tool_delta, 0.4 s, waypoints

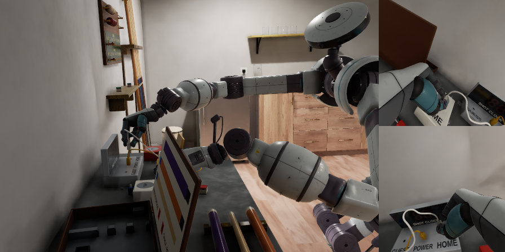R -247 332 1336, -18 72 -67, -97 -1 26, 0, tips 21 43 153, 24 71 155, 8 56 79. L -99 351 1034, -66 49 57, 66 1 75, 2, tips 20 -40 153, 25 -69 155, 9 -56 79. Base. Camera 441, -1 20 98, 100 4 0

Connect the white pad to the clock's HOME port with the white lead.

R490498500500500500499t504517495i503484494m500500500 L500500500500500500498t503493498i501506498m500500500 B500500500
